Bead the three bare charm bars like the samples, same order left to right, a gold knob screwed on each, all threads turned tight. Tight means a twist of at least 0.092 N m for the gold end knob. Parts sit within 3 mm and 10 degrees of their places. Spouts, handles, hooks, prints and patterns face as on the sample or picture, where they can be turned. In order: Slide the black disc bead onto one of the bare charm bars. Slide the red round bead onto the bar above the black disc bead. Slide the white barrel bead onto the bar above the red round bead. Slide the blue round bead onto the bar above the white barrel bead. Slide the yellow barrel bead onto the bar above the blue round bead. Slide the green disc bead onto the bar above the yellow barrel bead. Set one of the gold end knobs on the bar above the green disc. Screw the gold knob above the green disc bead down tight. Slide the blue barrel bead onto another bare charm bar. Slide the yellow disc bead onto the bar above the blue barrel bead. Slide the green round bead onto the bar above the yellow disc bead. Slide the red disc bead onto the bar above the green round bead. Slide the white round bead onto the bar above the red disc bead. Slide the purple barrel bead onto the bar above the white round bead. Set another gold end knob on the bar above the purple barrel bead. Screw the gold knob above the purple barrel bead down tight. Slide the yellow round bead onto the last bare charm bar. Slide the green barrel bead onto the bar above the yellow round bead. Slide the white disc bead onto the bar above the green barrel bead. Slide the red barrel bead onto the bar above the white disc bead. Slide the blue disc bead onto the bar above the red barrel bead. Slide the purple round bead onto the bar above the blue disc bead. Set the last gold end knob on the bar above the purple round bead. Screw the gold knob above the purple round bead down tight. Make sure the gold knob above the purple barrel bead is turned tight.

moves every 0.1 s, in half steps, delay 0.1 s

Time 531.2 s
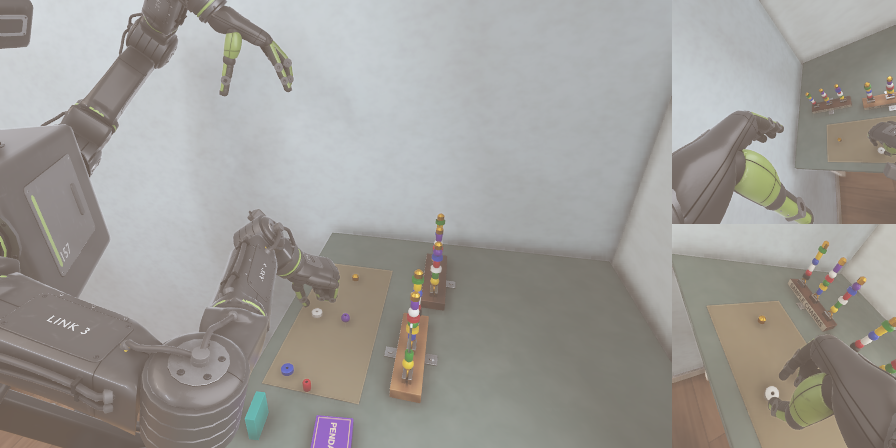C527 R487626408493598516592501540014t515527624i515567625m506544574r490540566l479539559e465577313 L464528442500600500403500477096t515512623i521394624m504394625r487393622l472396602e397508493

R497498499
R497500499
R499514498
R499528498
R499532498
R497528499t500505500i500496500
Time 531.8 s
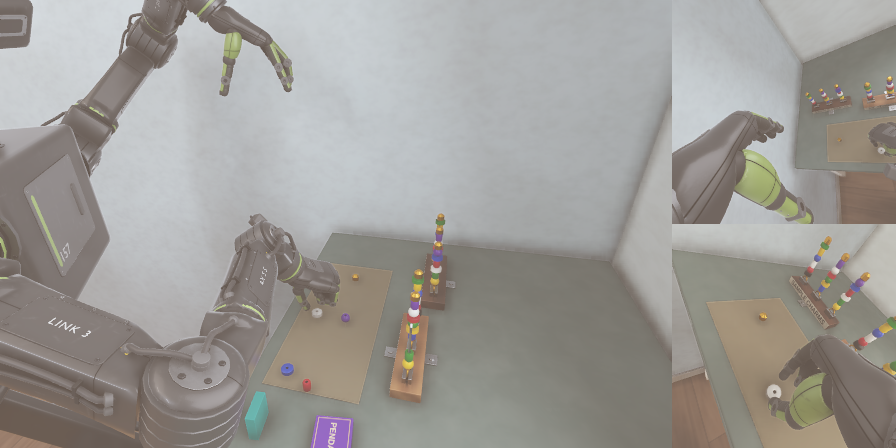C527 R487630408492598516592501540014t515527624i515567625m506544574r490540566l479539559e464580313 L464528442500600500403500477096t515512623i521394624m504394625r487393622l472396602e397508493

R497518499
R497508499t500505500i500496500
Rt500499500i499500500
Rt501503499i500497499m500500499r500500499l500500499
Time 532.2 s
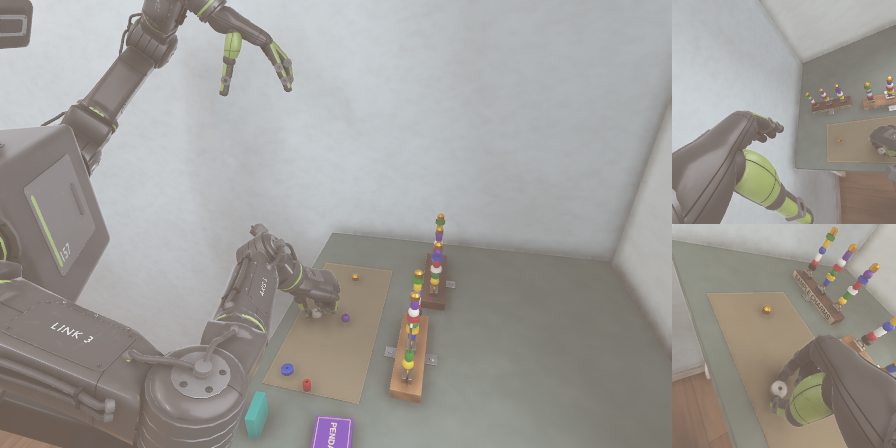C527 R487633408493598516592500540009t515530624i515564626m506544574r490540566l479539559e464581313 L463528442500600500403500477096t515512623i521394624m504394625r487393622l472396602e397508493

Rm500500498r500500498l500500498
R499502498m500500497r500500497
Rl500500498
Rm500500498r500501498
